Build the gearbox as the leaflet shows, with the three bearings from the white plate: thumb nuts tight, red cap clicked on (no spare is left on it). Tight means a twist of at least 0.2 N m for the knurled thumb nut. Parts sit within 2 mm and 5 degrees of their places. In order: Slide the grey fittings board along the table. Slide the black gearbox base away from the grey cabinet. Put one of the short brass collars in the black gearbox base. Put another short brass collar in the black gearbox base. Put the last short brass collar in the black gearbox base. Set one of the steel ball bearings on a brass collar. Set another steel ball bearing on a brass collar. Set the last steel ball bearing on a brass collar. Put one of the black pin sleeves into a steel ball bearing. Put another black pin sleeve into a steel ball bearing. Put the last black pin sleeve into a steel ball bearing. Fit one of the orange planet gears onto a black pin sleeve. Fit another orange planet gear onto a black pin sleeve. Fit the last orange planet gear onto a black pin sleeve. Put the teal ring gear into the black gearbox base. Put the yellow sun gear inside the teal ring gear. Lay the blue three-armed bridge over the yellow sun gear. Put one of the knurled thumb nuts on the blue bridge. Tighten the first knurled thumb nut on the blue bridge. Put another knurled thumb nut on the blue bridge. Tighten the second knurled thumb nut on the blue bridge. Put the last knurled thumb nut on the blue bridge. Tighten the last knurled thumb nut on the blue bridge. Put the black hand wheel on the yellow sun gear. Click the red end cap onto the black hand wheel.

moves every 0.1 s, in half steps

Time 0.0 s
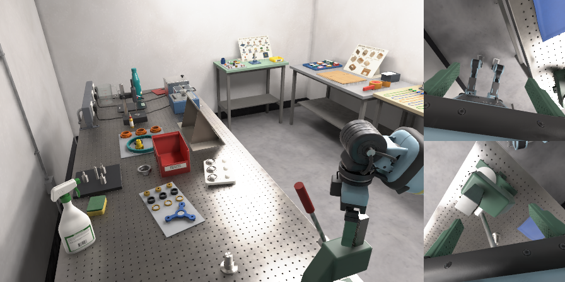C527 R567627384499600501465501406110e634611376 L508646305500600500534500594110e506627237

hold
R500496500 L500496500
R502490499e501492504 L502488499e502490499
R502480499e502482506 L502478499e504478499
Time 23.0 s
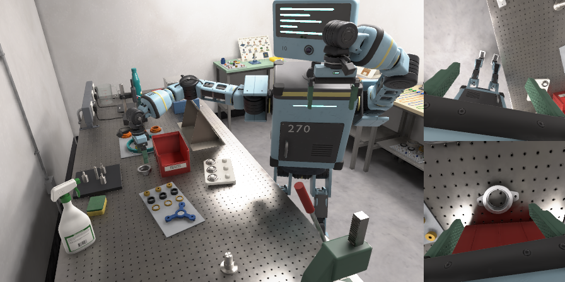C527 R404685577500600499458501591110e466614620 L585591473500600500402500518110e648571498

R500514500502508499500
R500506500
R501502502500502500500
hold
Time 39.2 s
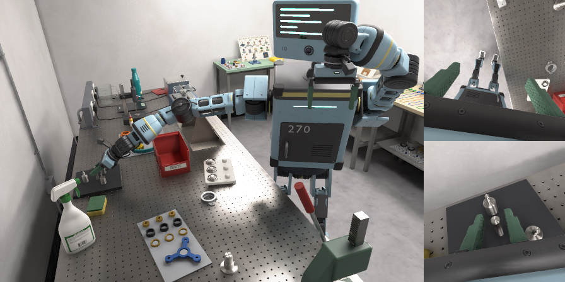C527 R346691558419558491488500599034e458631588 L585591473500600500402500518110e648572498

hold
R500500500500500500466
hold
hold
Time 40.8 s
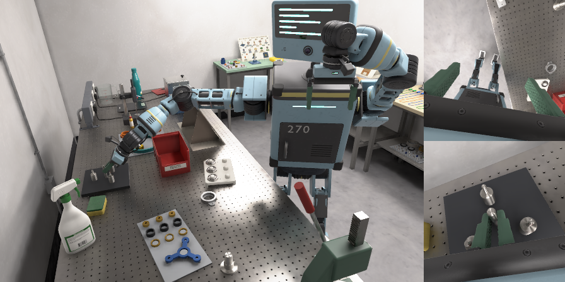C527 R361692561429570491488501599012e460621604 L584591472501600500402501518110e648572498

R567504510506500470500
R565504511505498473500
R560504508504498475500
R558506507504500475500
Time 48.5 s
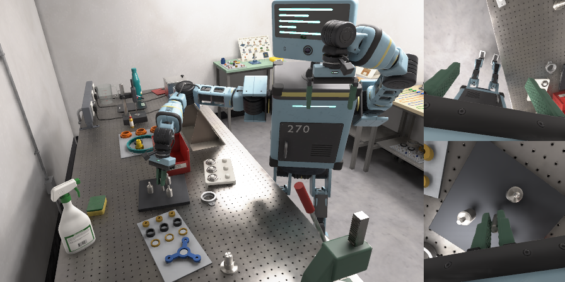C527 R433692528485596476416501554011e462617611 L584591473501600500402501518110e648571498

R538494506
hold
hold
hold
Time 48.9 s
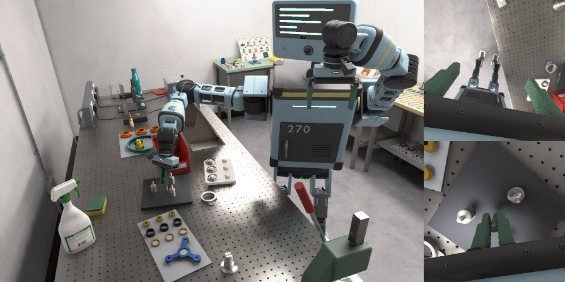C527 R436692528485596477416500554012e462617612 L584591473500600500402500518110e648571498

R502498499500500500500
hold
hold
hold
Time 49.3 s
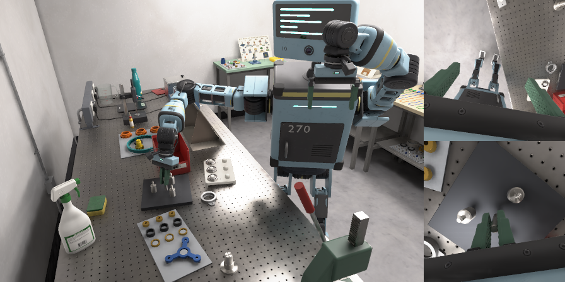C527 R436692528486596477416501554012e462617612 L585591473500600500402500518110e648571498

R500500500
hold
hold
hold
R500500500500500500514
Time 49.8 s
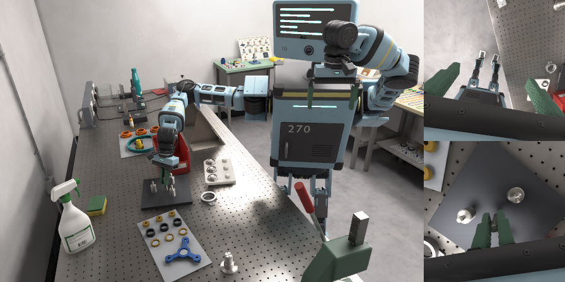C527 R436692528486596477416501554012e462617612 L585591473500600500402500518110e648572498

hold
hold
hold
hold
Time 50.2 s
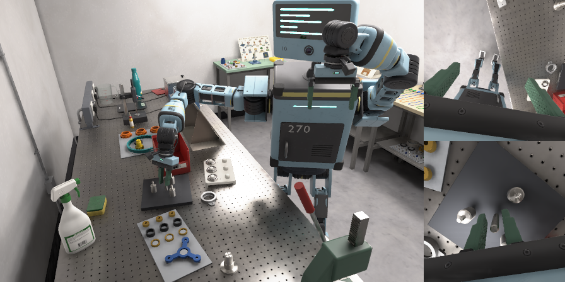C527 R436692528486596477416501554026e462617612 L585591473500600500402500518110e648572498

R504480499501500502500
R509452497
R533440491504510499500
R562446484509524495540
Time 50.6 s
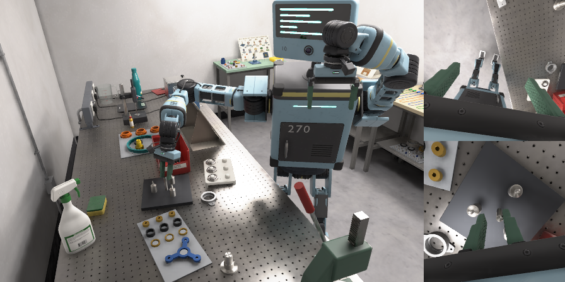C527 R440683528485597480419500559026e463616613 L584591473500600500402500518110e648571498

R593466474511530490540
R601496473513536489540
R603520472512538487540
R599532474512538487540
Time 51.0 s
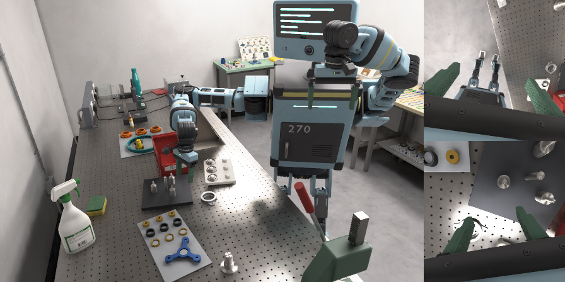C527 R462682522489599492438500578077e460619604 L585591472500600500402500518110e648572498

R598536476511538488530
R598538476508536487500
R584532479506530487500
R562522482505524490500
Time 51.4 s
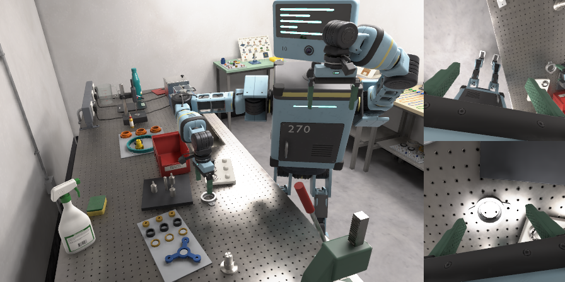C527 R482690517498600499459500591100e458625590 L585591473500600500402500518110e648571498

R536512489504514492500
R514506497501506497500
hold
hold
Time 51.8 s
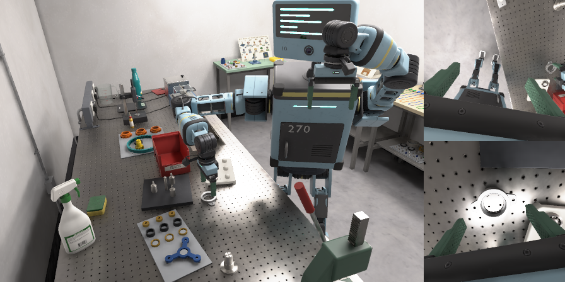C527 R485691516500600500463500593100e458627587 L585591473500600500402500518110e648571498

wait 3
R499498498
hold
hold
R500502500500500500486
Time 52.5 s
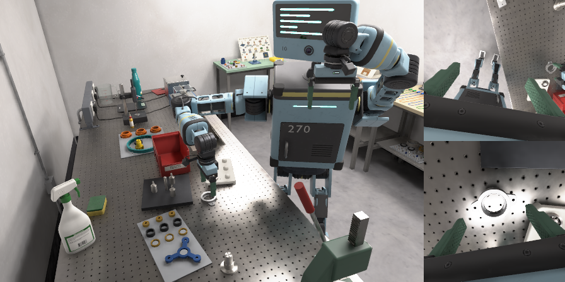C527 R485691516500600500463500593100e458627587 L585591473500600500402500518110e648571498

R498520501
R497538499
R499542498
R499538498
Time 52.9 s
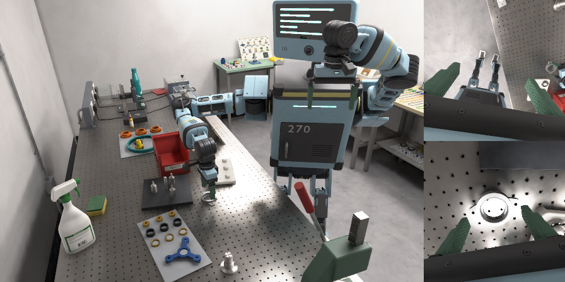C527 R484697516500600500463500593086e458629586 L585591473500600500402500518110e648572498

R500532500
R500526500
R500516500
hold
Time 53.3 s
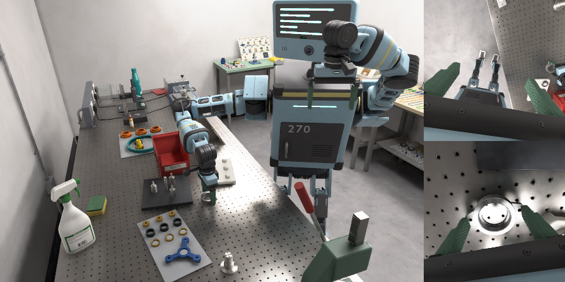C527 R484703516500600500463500593086e458630585 L585591473500600500402500518110e648571498

hold
R500500500500500500471
hold
hold
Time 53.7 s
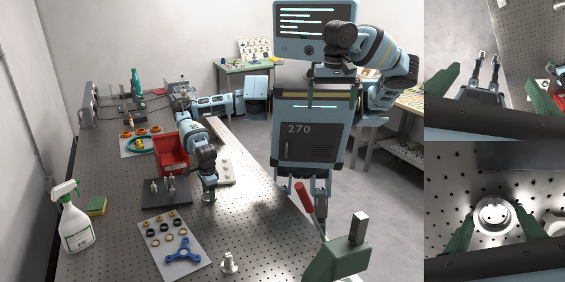C527 R484703516500600500463500593068e458630585 L585591473500600500402500518110e648571498

hold
R500496500
R500472500
R499442498
